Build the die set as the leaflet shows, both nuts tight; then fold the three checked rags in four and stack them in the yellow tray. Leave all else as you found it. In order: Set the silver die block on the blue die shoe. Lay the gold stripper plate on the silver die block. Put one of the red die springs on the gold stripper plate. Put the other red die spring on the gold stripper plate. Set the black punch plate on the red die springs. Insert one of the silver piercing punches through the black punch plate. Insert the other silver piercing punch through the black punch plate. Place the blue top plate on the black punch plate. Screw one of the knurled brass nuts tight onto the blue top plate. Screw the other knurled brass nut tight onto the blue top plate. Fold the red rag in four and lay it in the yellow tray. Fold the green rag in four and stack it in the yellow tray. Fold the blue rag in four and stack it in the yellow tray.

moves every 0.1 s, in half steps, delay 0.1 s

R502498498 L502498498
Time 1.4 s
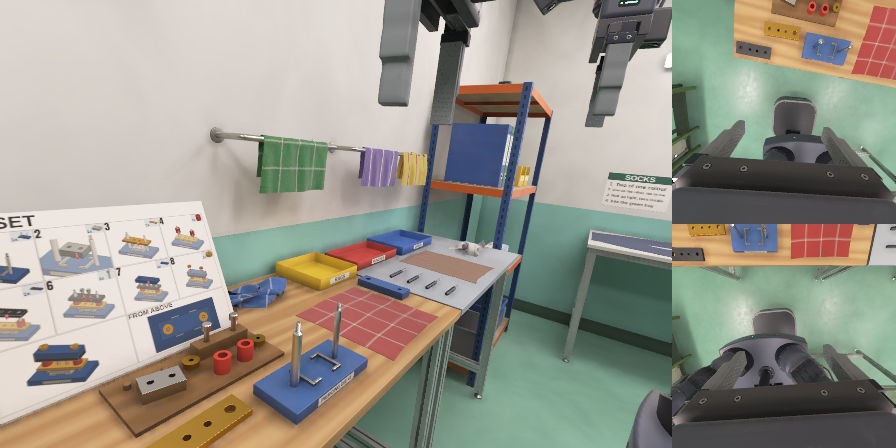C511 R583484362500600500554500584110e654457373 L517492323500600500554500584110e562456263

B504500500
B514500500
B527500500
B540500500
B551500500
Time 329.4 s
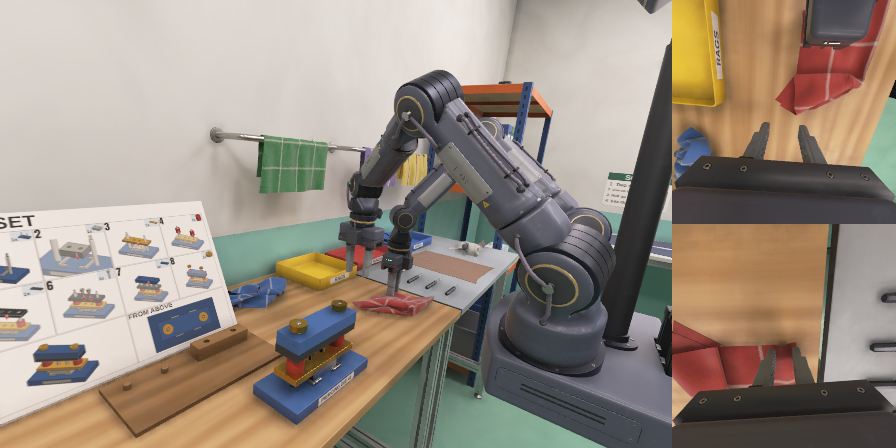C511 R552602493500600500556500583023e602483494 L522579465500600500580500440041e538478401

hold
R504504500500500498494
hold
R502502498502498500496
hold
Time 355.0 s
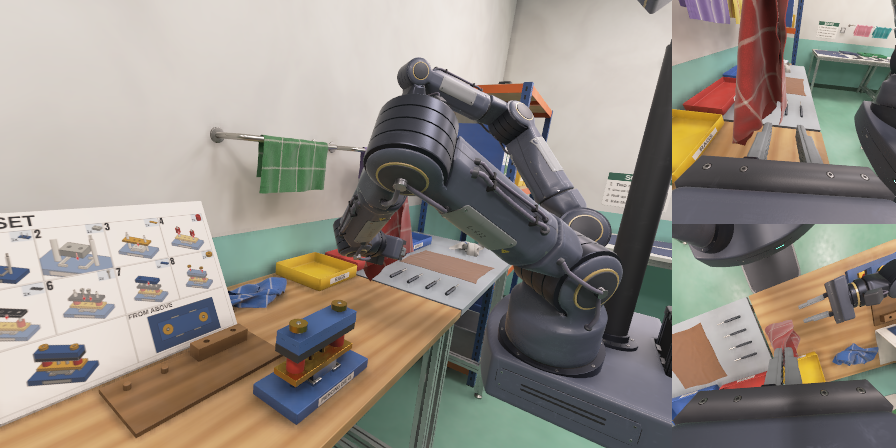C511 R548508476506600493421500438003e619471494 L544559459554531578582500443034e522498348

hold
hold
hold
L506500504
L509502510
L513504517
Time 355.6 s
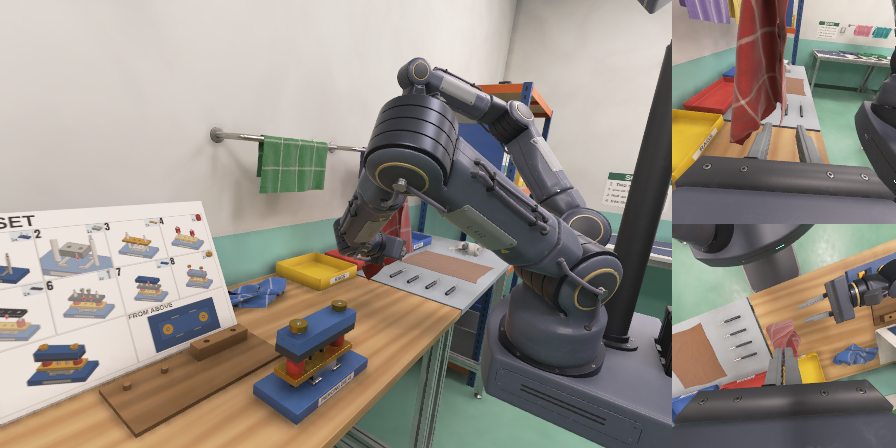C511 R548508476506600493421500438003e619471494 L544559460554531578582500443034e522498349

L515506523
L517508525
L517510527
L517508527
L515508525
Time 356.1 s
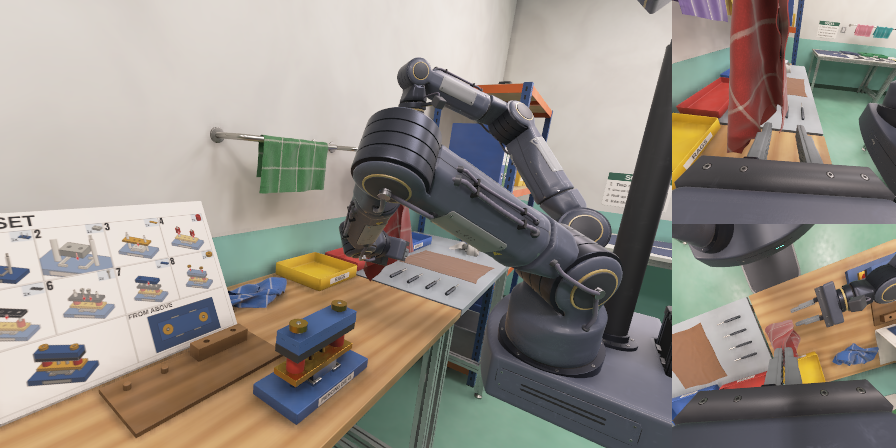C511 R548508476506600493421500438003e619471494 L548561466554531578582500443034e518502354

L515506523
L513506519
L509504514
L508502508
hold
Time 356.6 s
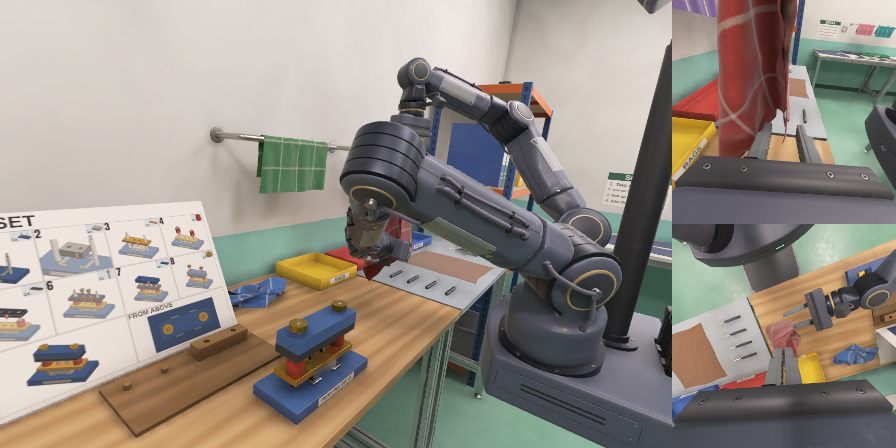C511 R548508476506600493421500438003e619471494 L551563471554531578582500443034e516505359

hold
L502498500
hold
L502500500500500500466
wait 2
L502498500
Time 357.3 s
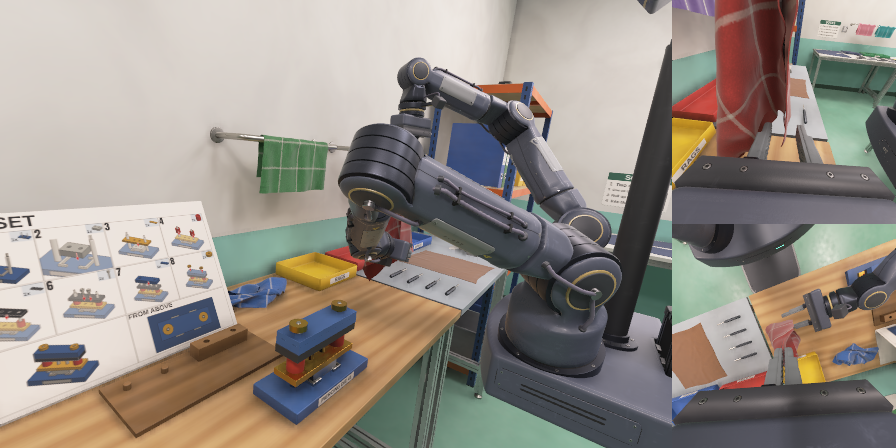C511 R548508476506600493421500438003e619471494 L551563472554531578582500443033e516505359

hold
hold
hold
hold
hold
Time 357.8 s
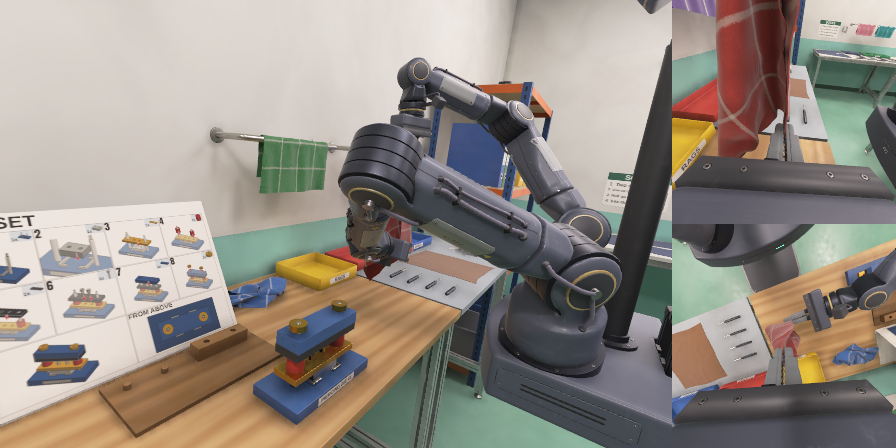C511 R548508476506600493421500438003e619471494 L551563472554531578582500443002e516505359

hold
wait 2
R506500498500506500500 L500496494498500502500
R508502498500514502500 L499492488496500504500
R510502497502522502500 L497488480492500506500
R510502495502530500500 L495486476490502507500
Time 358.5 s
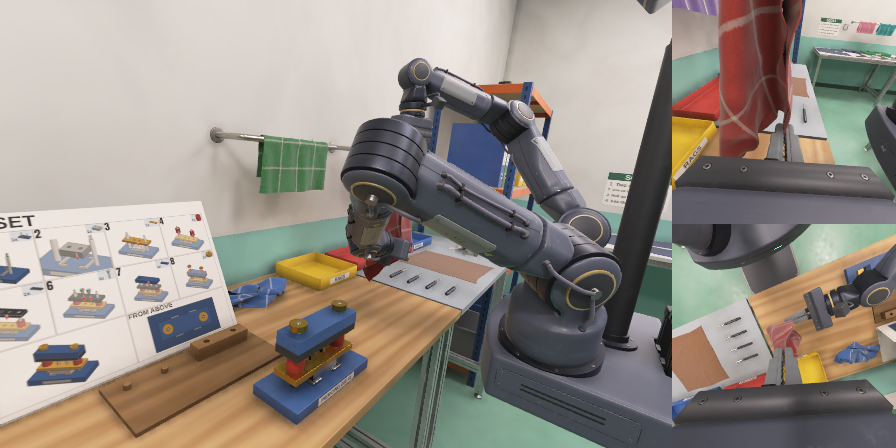C511 R549509475505600493417500444003e621470494 L550562470553533578582500443002e518500358

R510504493500534500500 L495484472490502507500
R512506493500536500500 L493484472488500507500
R512504495500538500500e516494503 L491484470488500509500
R512504495502538500500e514494501 L491482470488502509500
R512506495502538500500 L491482470488502509500
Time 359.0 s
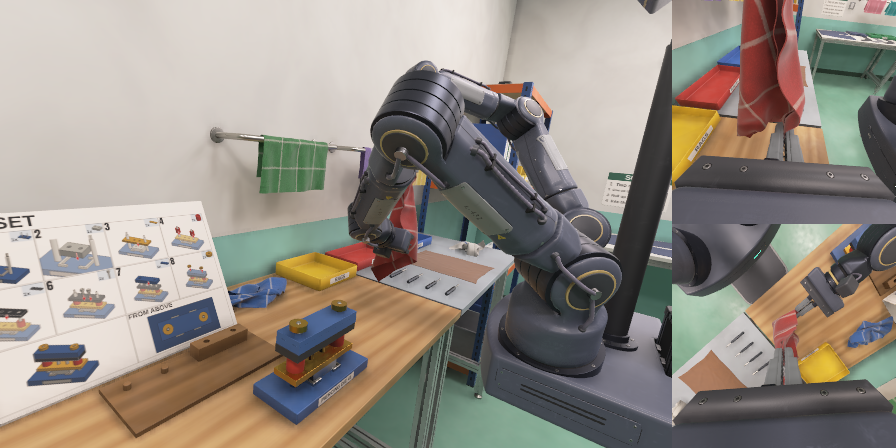C511 R551510474502600493403501474002e626467494 L548558462551546573582500443002e528486355

R512504493500536500500 L493484470488500509500
R512504493500536500500 L493484470488500509500
R512506493502538500500 L493482472488502509500
R512506493502538502500 L493482472488502509500
R512504495500536500500 L493484472488500507500
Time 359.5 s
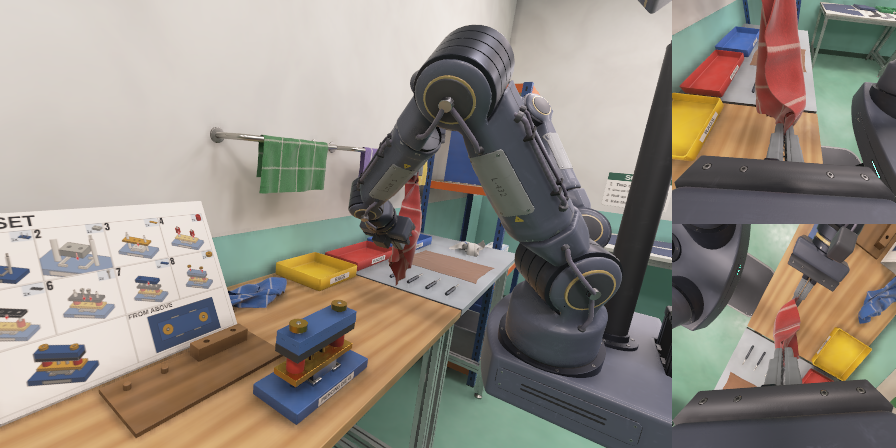C511 R554512472500600494400501509002e631465492 L545554454547558566582500442002e539474354

R512504495500538500500 L495484472488500507500
R512506493500538500500 L495484472488502509500
R512508493502536500500 L495486472488502509500
R512508493502536500500 L495486474488500509500
R510508491500538500500 L495484474488500509500
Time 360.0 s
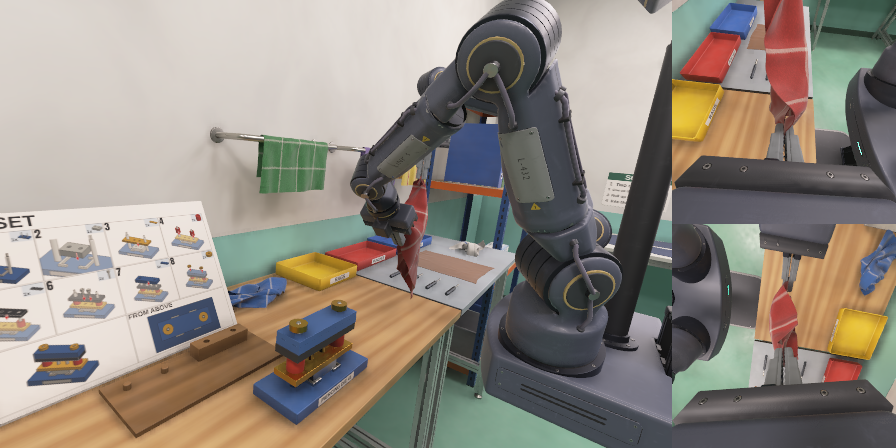C511 R557514470498600495410500543002e635462490 L543550446542569559581500442002e550467353

R512508491500538500500 L497484476488500509500
R512508491500538500500 L497486474488500509500
R512508493500536500500 L497486476488500509500
R510508491500536498500 L497484476488502509500
R510510491500538498500 L499484476488502509500
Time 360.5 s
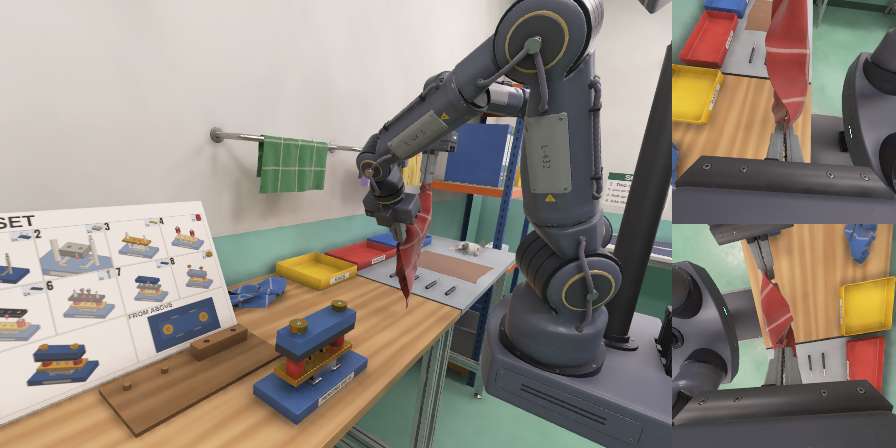C511 R559517468497600496430500572002e638461487 L542546440535579550581500442002e559462353

R512510491500538500500 L499486476488500509500
R512510491502538500500 L499486476488500509500
R513510489502536498500 L499486476488500507500
R511512489500536498500 L499486476488500507500
R511512489500538500500 L501486476488502509500
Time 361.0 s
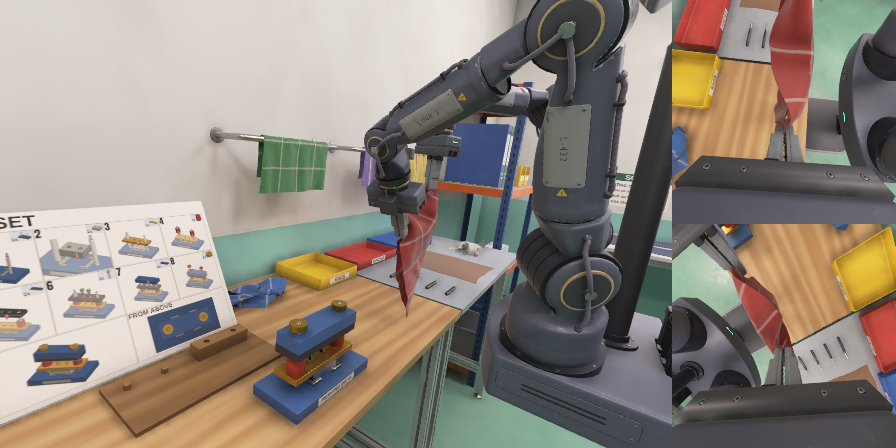C511 R562520465497600498460500591002e640459485 L541543433529587540581500442002e567459352

R512512491500536500500 L501486478488502509500
R513512489500536498500 L501486478488500509500
R511512489500538498500 L499486478488500509500
R511514489500538500500 L499486478488500509500
R511512489500536500500 L499484476488500509500
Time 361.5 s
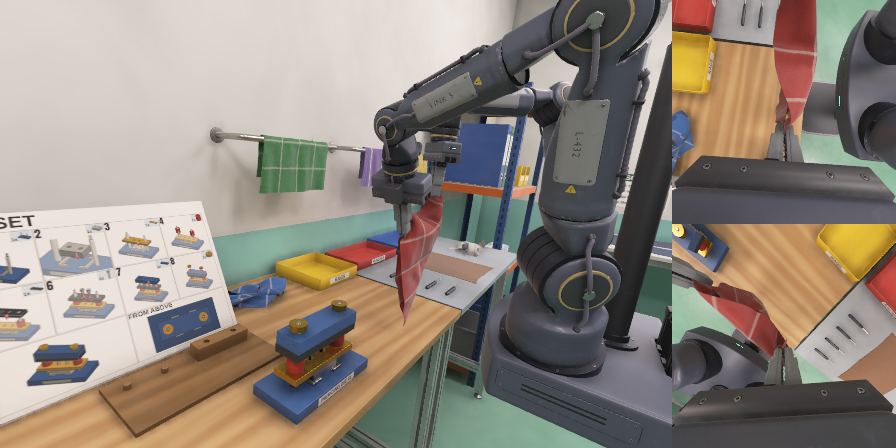C511 R564524462498600499494500600002e641458483 L540539427521593530581500441002e573458351

R513512487500536498500 L501484476488502509500
R513512487500538498500 L501486478488502507500
R511514489500538500500 L501486478488500509500
R511514489500538500500 L499484478488500509500
R513512489500536498500 L501484476488500509500
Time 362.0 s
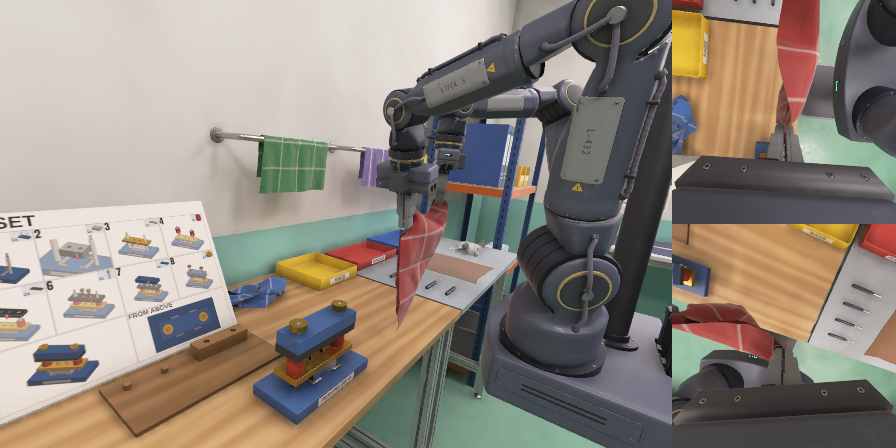C511 R567528459498600500529500596002e642457481 L540535421513597518581500441002e579457350

R511512489500536498500 L499486476488500509500
R511510489500532500500 L501488480490502507500
R510510491500526500500 L501488484492502506500
R508506492498520500500 L501490488494500504500
R504504494498514500500 L502494492496500504500
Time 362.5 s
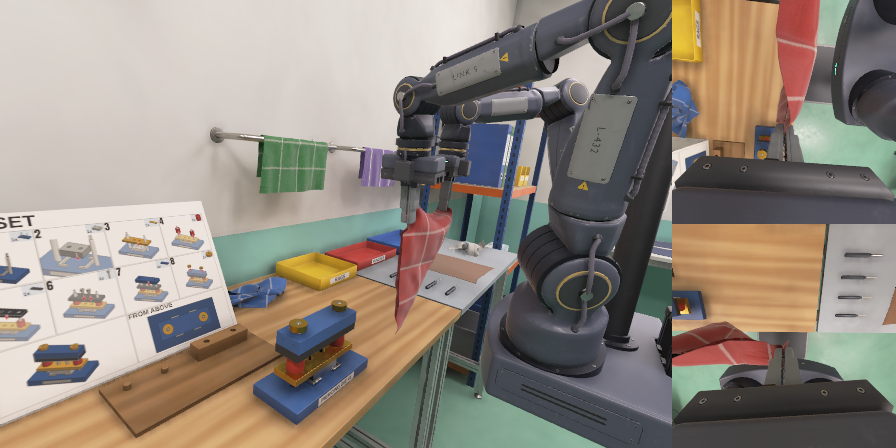C511 R569531456500600500557500582002e643457480 L539532415506599508580500440002e582456350

R502502498500506500500
L502498498
hold
hold
R504498498
hold
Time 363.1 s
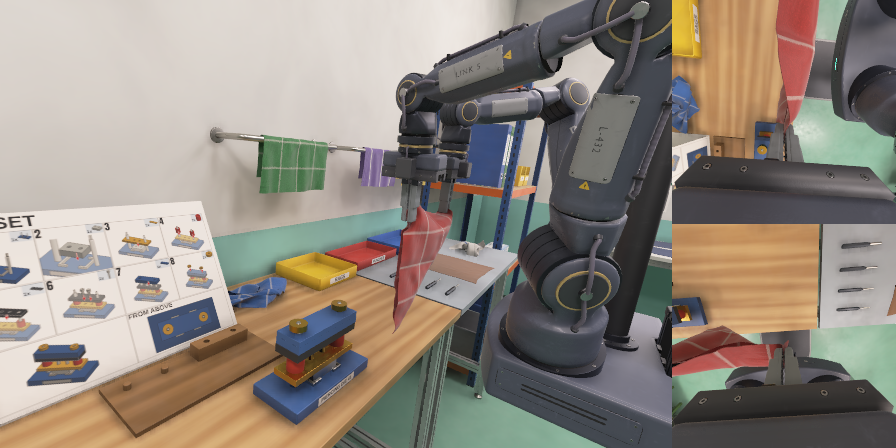C511 R569531456500600500559500581002e643457480 L539531415505600508580500440002e582456350

hold
hold
R500508502 L500508500498500500500
R498518504500502500500 L498518502
R496528508 L496528506498500502500
R496534510 L494534506496500504500
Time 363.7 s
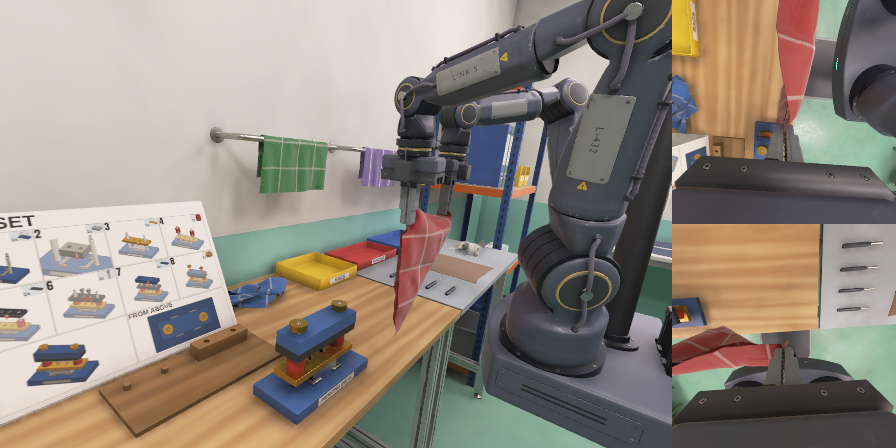C511 R569534457500600500560500580002e641457480 L538534415505600506580500440002e579457350

R491540512 L490540509
R487542513 L485542511496500502500
R481538517 L481538513496498500500
R477536519 L479536517
R475534519 L477534519498500498500
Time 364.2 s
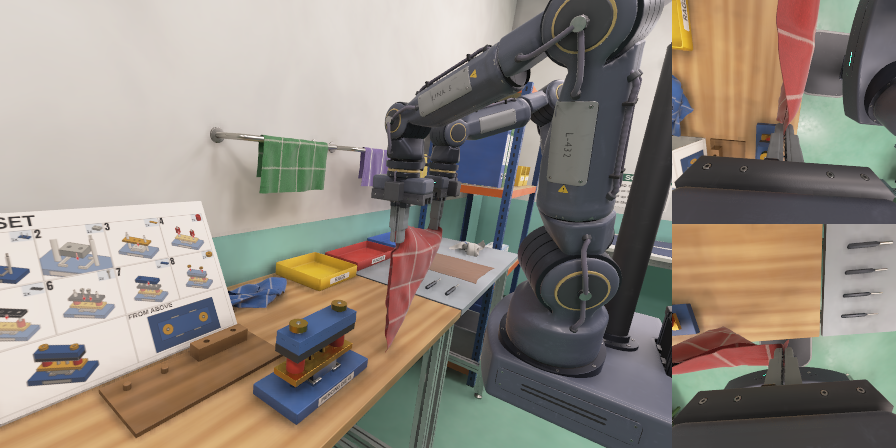C511 R565545461500600500560500580002e634459482 L534545419504600503581498441002e565459353

R475534519e467516514 L475532519
R477534519 L475534519496500500500
R477536521 L477534519496500500500
R475534521 L477534519498500498500
R475534519 L475534519498500498500
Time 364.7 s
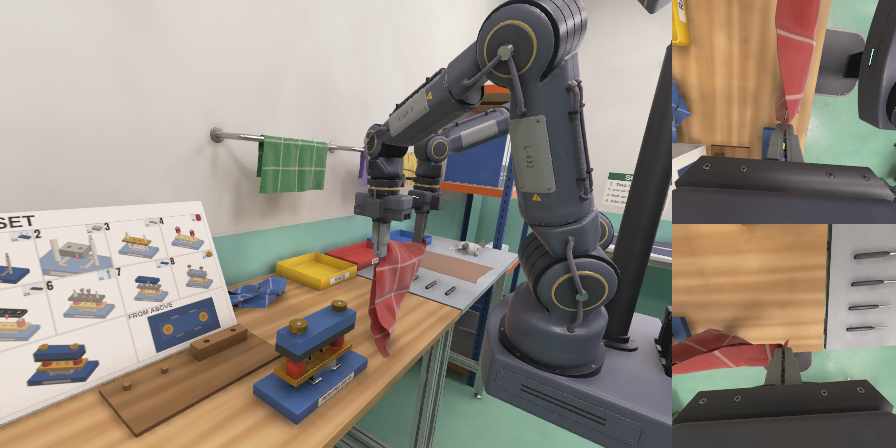C511 R557555466500600500560500580002e625463485 L527555424506600500580495441002e550465359

R477534519 L477532519498500498500
R475536521 L477534519498500498500
R475534521 L477534519498500500500
R475534519 L475534519496500500500
R475534521 L475534519496500498500
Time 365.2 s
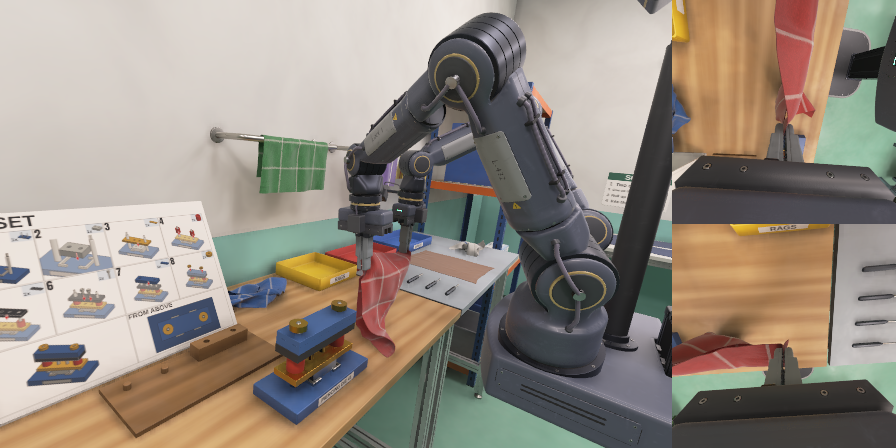C511 R550565472500600500560500580002e616469487 L520565429508600498580492441002e539472365

R477536521 L477534519
R477536521 L477534517498500500500
R475534519 L477534519496500498500
R475534519 L477534519
R475534521 L477534519498500498500
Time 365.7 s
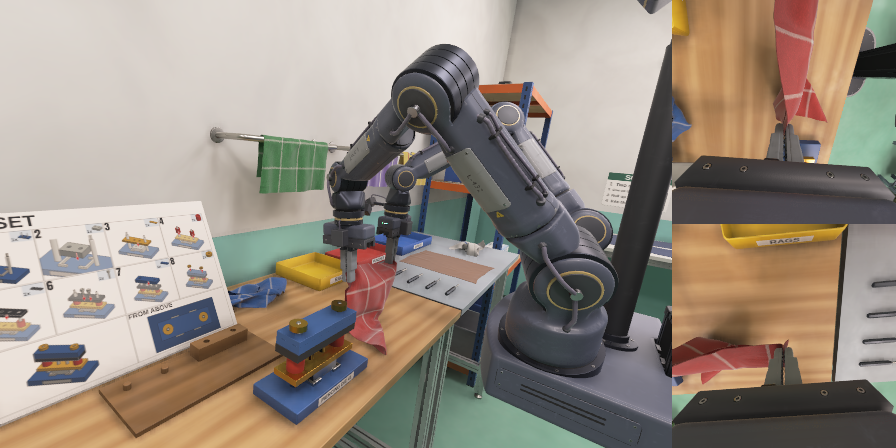C511 R543575477500600500560500580002e607475489 L513574434511599494580488441002e530480373

R477534519 L477532519498502500500
R477534519 L475532519498502500500
R477534519 L477532519498500498500
R475534521 L477534519496500498500
R475534521 L475534519
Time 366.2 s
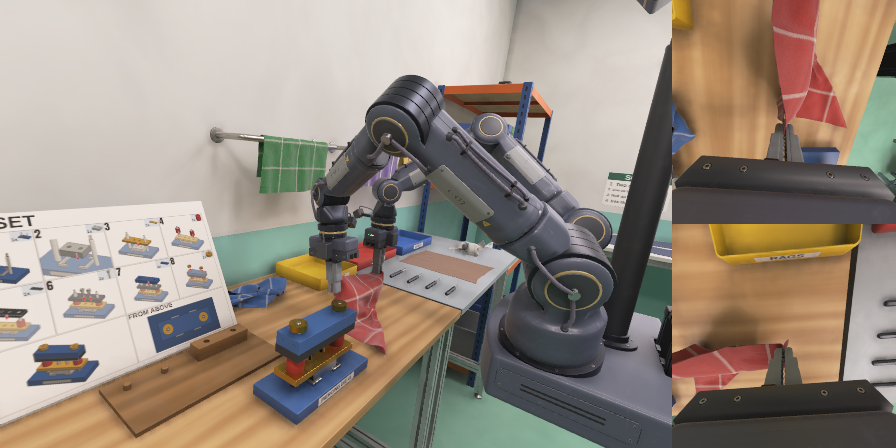C511 R535586483500600500560500580002e600483491 L505585440513599492579485441002e523489381

R475536521 L475534519498500498500
R475536519 L477534519498500498500
R475534521 L477534519496500498500e479546529
R475532521 L477532519494500496500
R475530521 L475530519494500492500
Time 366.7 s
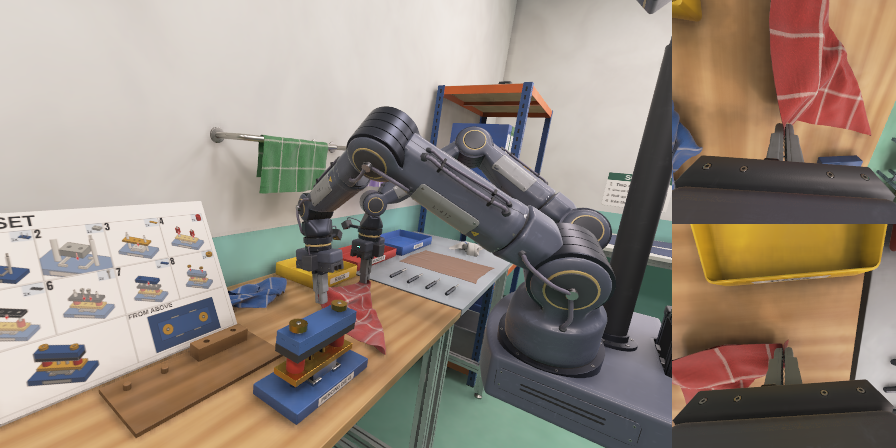C511 R528594488500600500560500580002e593493493 L498594445515598489579481442002e517501389

R475526519 L479524517492500492500
R479520517 L481520513492500494500
R487514511 L487514511496500496500
R492510508 L494508508498500496500
L498502502498500498500
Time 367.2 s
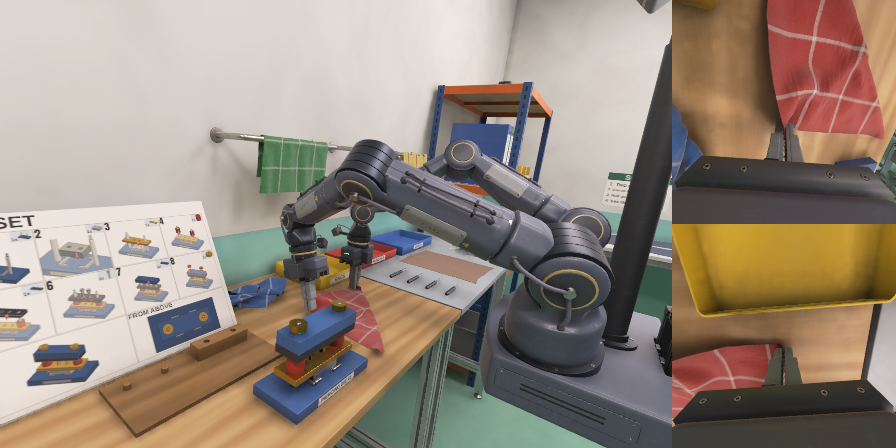C511 R522601492500600500560500580002e588500493 L493600449522596484577473443002e515510396

hold
R502498500
hold
hold
L502500500500500500516
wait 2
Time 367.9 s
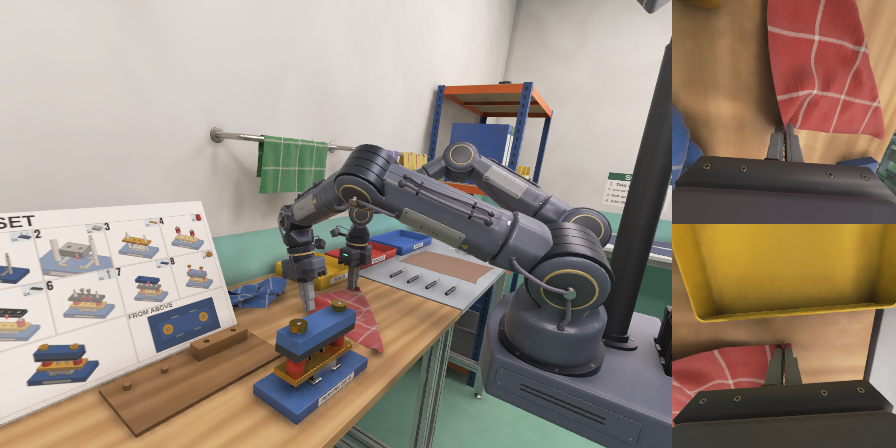C511 R522601493500600500560500580002e588500493 L493600449522596483577472443003e515511397

hold
hold
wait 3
L498494504
L492492506
L490488507502500504500
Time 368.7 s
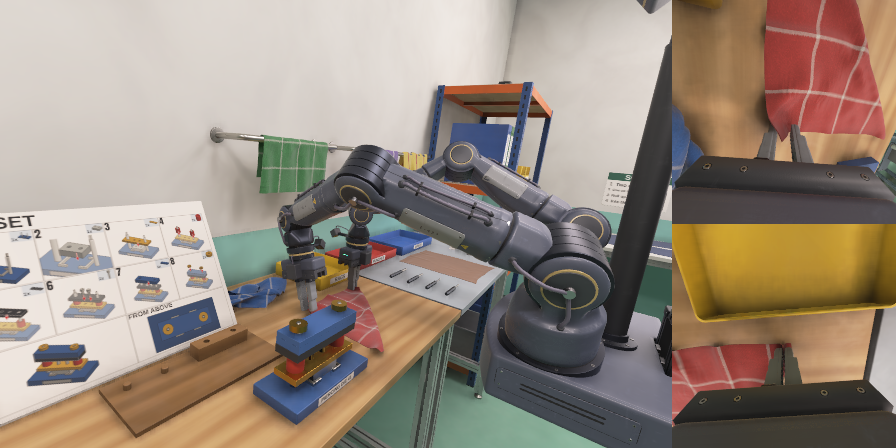C511 R522601493500600500560500580002e588500493 L492599450522596483577472443018e515511398

L488480509506500508503
L492472506509500512500
L498468500513500517500
L500468496515500519500
L500466496515500519504
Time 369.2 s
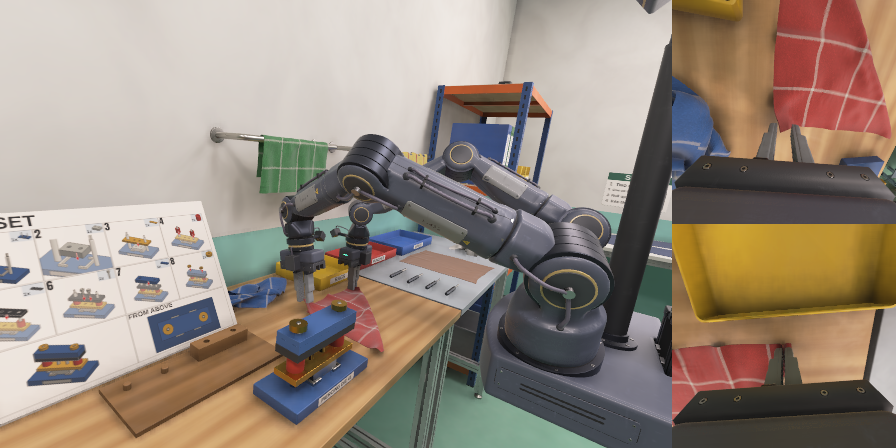C511 R522601493500600500560500580002e588500493 L489593451512599491579485441021e517502392

L504470494513500517500
L510472491509500514503
L517480489506500508500
L517486487
L514492491
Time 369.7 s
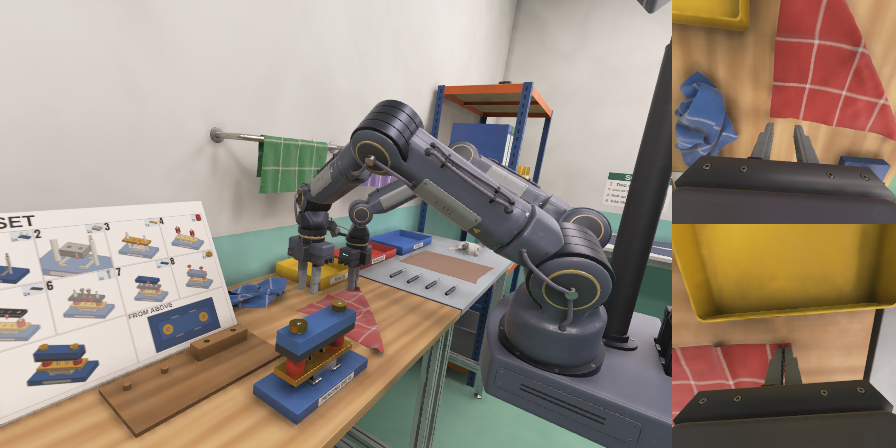C511 R522601493500600500560500580002e588500493 L492587448500600500580500440028e521493384

L510494493
L506496496
L504498498500500500503
hold
hold
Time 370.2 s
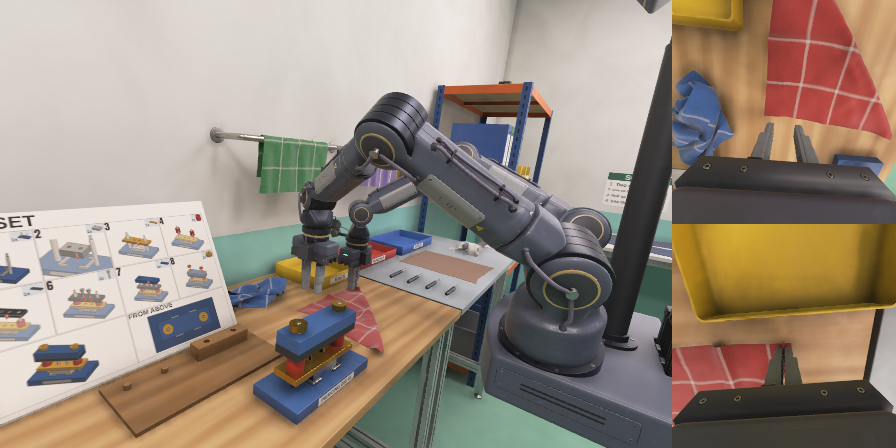C511 R522601493500600500560500580002e588500493 L493586447500600500580500440030e522492383

hold
hold
hold
R502498500500500500516
hold
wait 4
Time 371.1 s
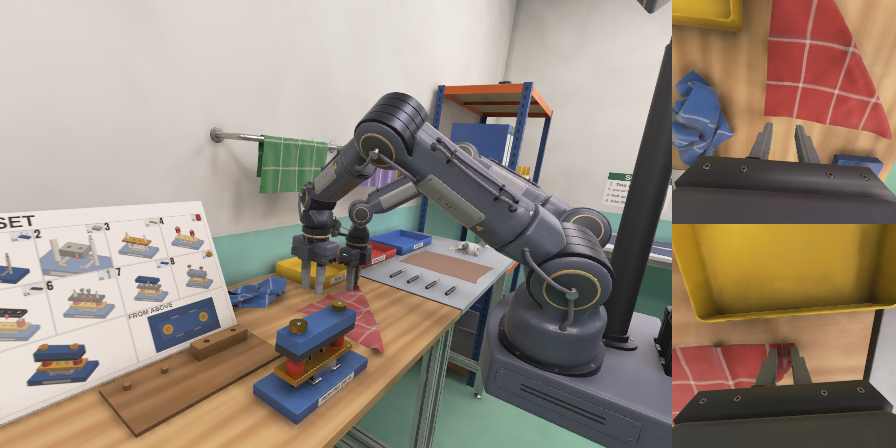C511 R522601493500600500560500580018e588500493 L493586447500600500580500440031e522492383

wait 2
R506496504 L502502502500494500500
R510492508 L502504504500488500500
R511486513 L502506506500482500500
R511480515500500500506 L500508506500476500497
R511474513 L500512508500472500500
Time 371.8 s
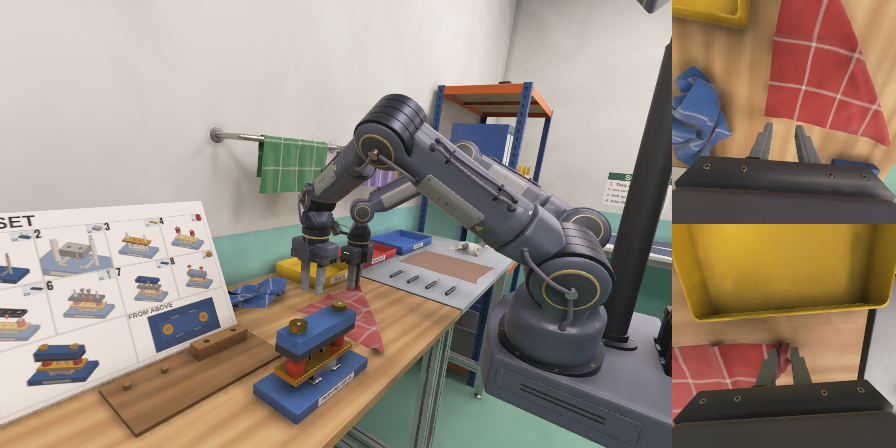C511 R523599495500600500560500580018e590498495 L493588448500600500586500449031e521492385

R507470510500500500510 L502512508500472500500
R508468508e514490509 L502512508500472502500
R508466508500500500514 L500514508500472502500
R508468508 L502514508500470500500
R506468508500500500504 L502512510500470500500e493514512
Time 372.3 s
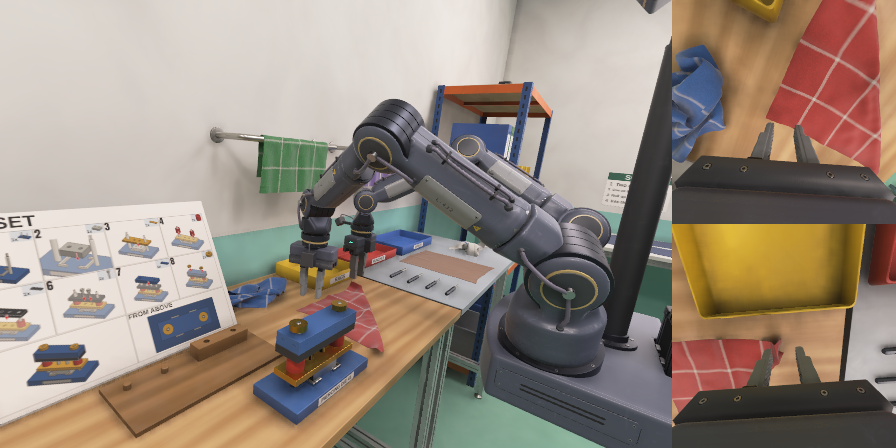C511 R525591498500600500560500580032e594494496 L492592450500600500597500474028e521494389

R506466508 L500514508500470500500e493516512
R506468508500500500504 L500516506500472500500
R508468508 L502518506502472500500
R508468508 L502520506500472500500
R506472508 L502520504500478500500
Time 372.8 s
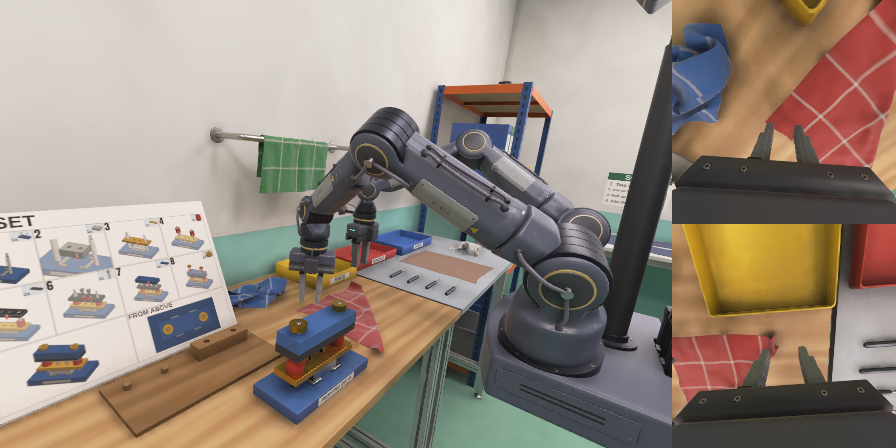C511 R526583500500600500560500580040e598490497 L492596453500600500600500501028e521497393

R506476506500500500504 L502520500500482502500
R506482504 L502514498500488502500
R504486502 L502510500500492500500
hold
hold
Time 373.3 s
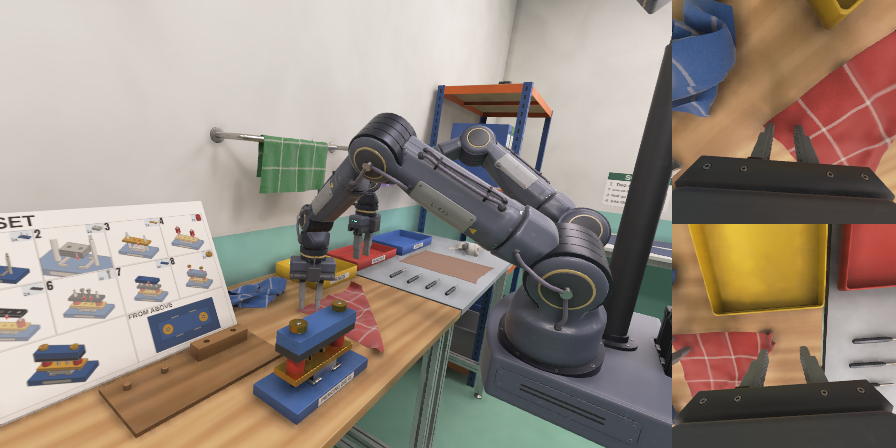C511 R527578501500600500560500580044e599488497 L492601453500600500599500515028e520498394

hold
L502498498
R502498500 L502504498
L502508500
L502508500
L502504500
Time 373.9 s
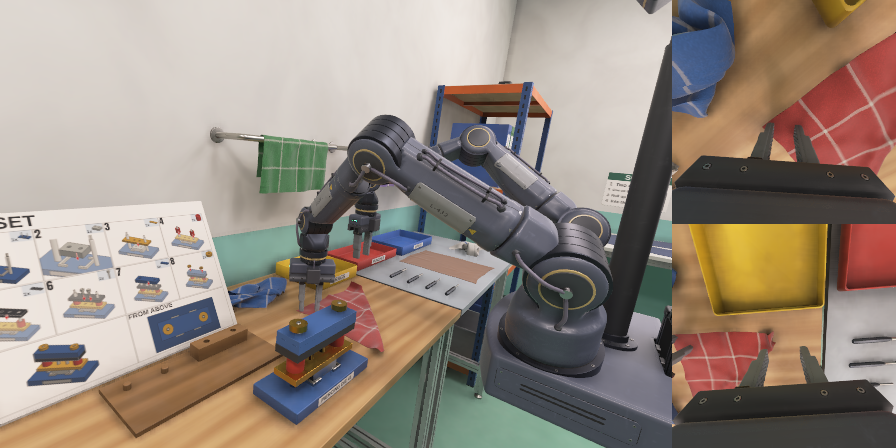C511 R527578501500600500560500580044e599488497 L492602453500600500599500514028e520499395

hold
L502504498500500500494
hold
hold
L502502500
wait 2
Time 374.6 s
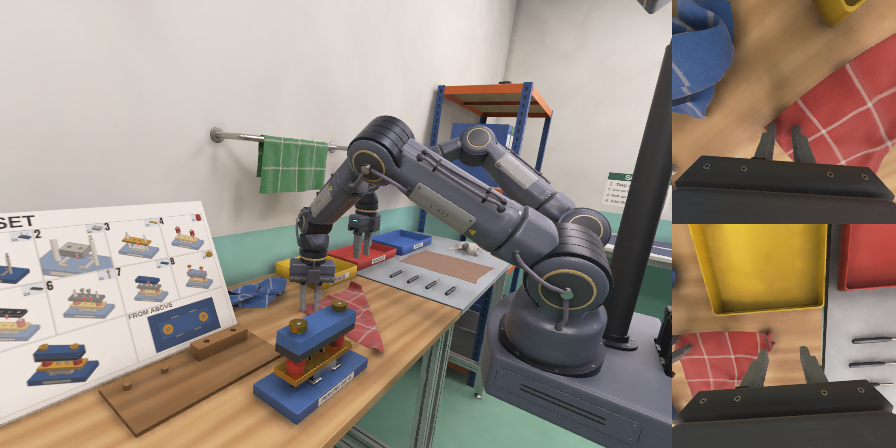C511 R527578502500600500560500580044e599488497 L492602453501600500599499515022e520499395

L500502498500500502494
hold
L502504498
hold
L500502498500500500494
hold
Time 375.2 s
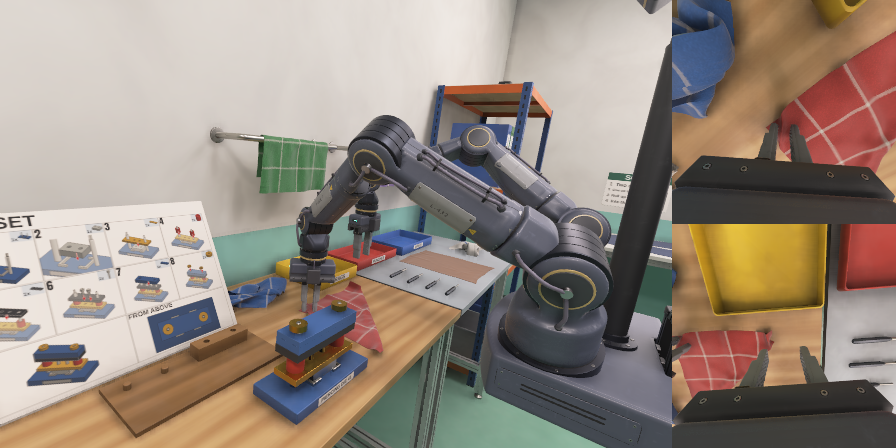C511 R527578502500600500560500580044e599488497 L492602453500600500599500514011e520499395

L502502498500500500497
L502504498
L502504498500500500495
L502502498
hold
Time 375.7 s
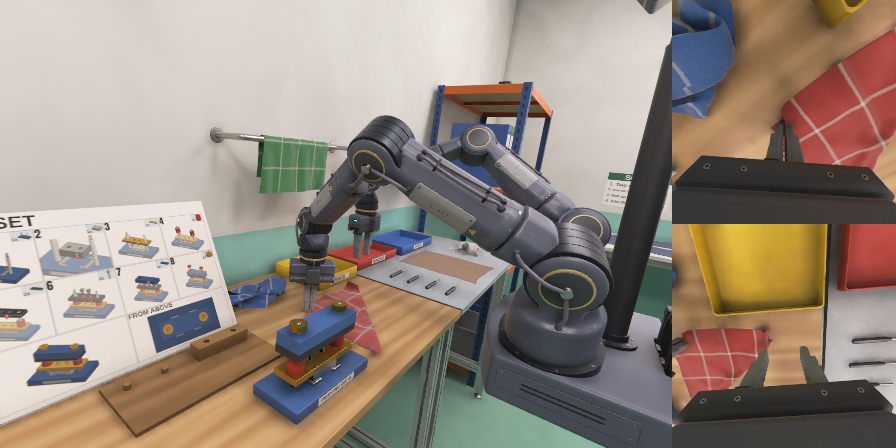C511 R527578502500600500560500580044e599488497 L492602453500600500599500515002e520499395

hold
L502504498
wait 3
L504492498
L508482498
L514470501500502502500
L516462501
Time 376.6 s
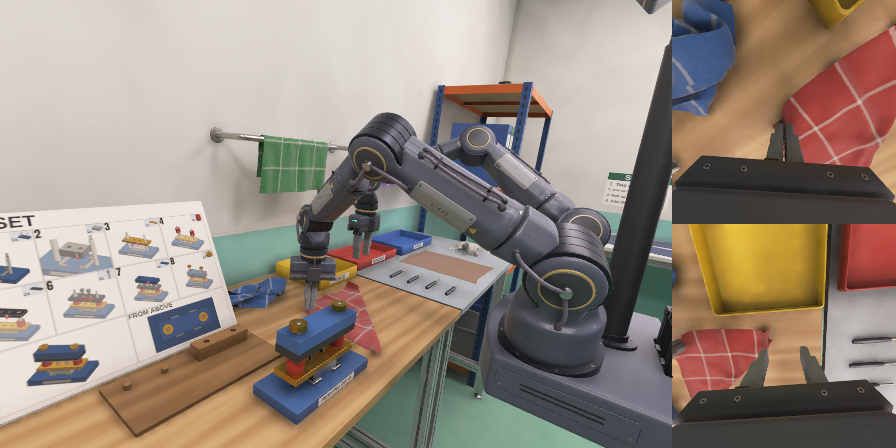C511 R527578502500600500560500580044e599488497 L493599453500600500599500514002e521496394

L518454501
L520452503
L522452503500502500500
L526456501
L532458502
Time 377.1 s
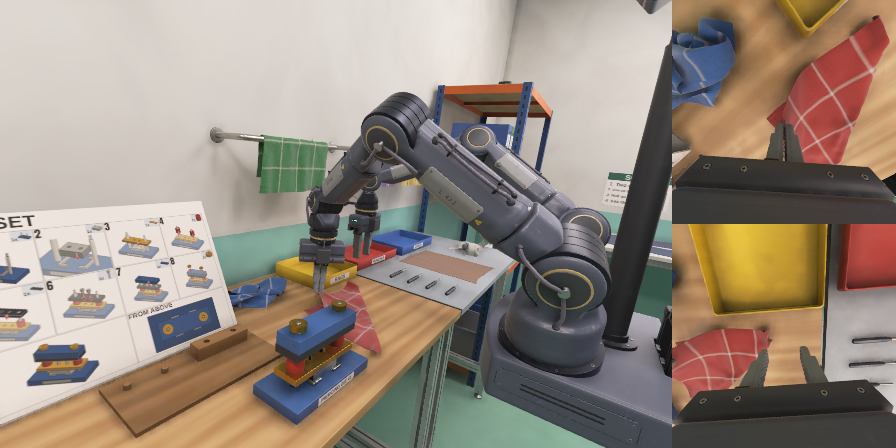C511 R527578502500600500560500580044e599488497 L498587454499600500599501513002e526488391

L536460504
L538464504
L540466504
L542466504
L542468504
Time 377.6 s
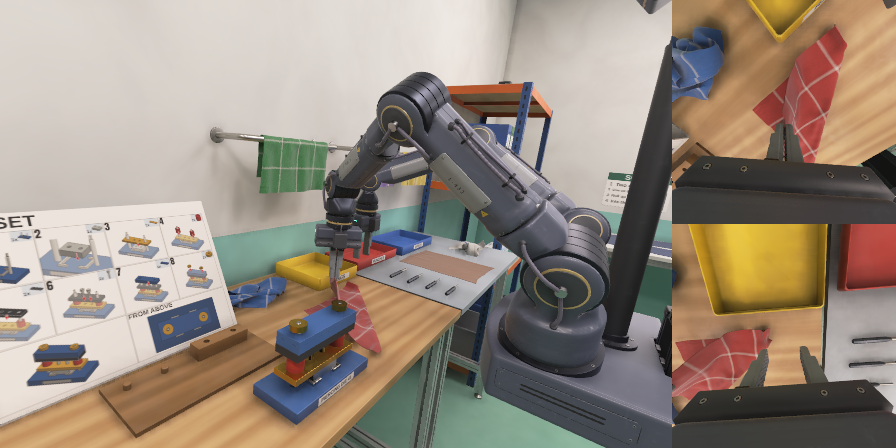C511 R527578502500600500560500580044e599488497 L508577455499600500599501513002e531481389

L546472504
L548474504
L548480504
L550484504
L546488504
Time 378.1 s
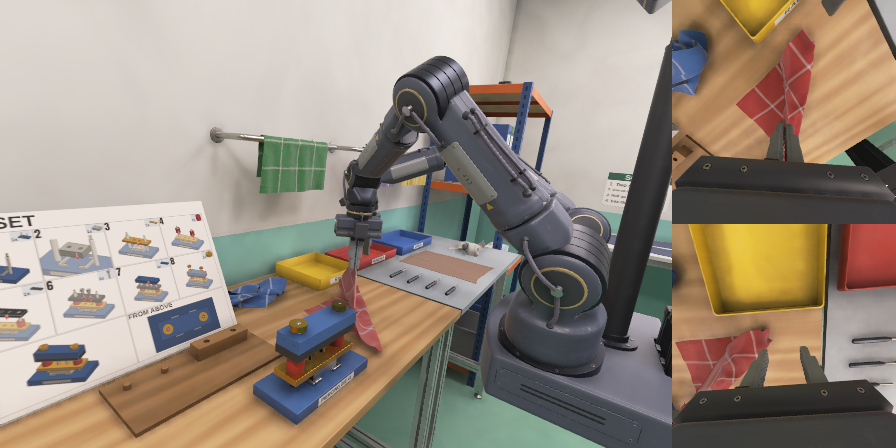C511 R527578502500600500560500580044e599488497 L521571456499600500599501513002e537475389

L538490502
L528492501
L518494501
L510496500
hold
